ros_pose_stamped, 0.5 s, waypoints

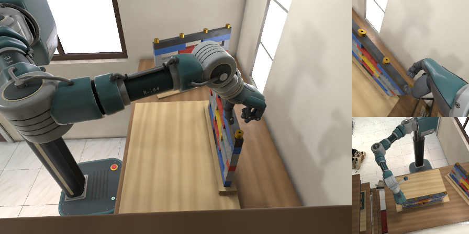R 645 -403 321, 0 0 -100, 99 17 0, 28, tips 15 26 124, 24 68 125, 6 68 125, -10 40 66, -21 40 59. Base. Camera 417 -797 743, 11 71 -70, 99 -17 -2
pose: {position: {x: 0.6447, y: -0.4033, z: 0.3210}, orientation: {x: 0.644, y: 0.765, z: 0.000, w: 0.001}}
gripper: {position: 0.0276}
thumb: {thumb_x: 0.0150, thumb_y: 0.0256, thumb_z: 0.1243}
index: {index_x: 0.0235, index_y: 0.0683, index_z: 0.1253}
middle: {middle_x: 0.0063, middle_y: 0.0683, middle_z: 0.1249}
ring: {ring_x: -0.0098, ring_y: 0.0401, ring_z: 0.0660}
little: {little_x: -0.0214, little_y: 0.0398, little_z: 0.0587}
base: {forward: 0.0000, left: 0.0000, turn_left: 0.000}

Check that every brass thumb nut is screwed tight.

pose: {position: {x: 0.6543, y: -0.3375, z: 0.3217}, orientation: {x: 0.393, y: 0.920, z: -0.001, w: 0.001}}
gripper: {position: 0.0279}
thumb: {thumb_x: 0.0152, thumb_y: 0.0256, thumb_z: 0.1243}
index: {index_x: 0.0234, index_y: 0.0691, index_z: 0.1257}
middle: {middle_x: 0.0062, middle_y: 0.0683, middle_z: 0.1249}
ring: {ring_x: -0.0100, ring_y: 0.0401, ring_z: 0.0665}
little: {little_x: -0.0215, little_y: 0.0391, little_z: 0.0593}
